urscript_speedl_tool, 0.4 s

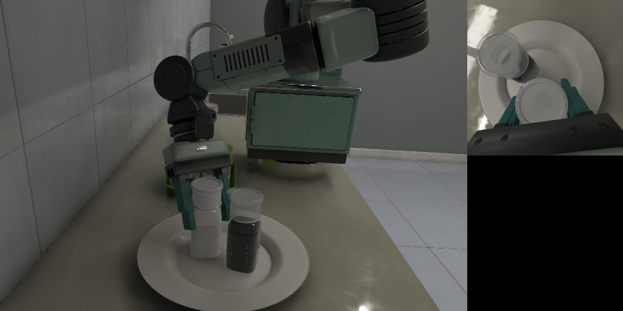R -25 293 500, 24 88 -41, -87 0 -50, 54. Camera 366, 2 35 94, 100 -5 0

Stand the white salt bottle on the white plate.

speedl(in_tool([0.000, 0.000, 0.000, 0.00, 0.00, 0.00]), a=5)
rq_move(50)
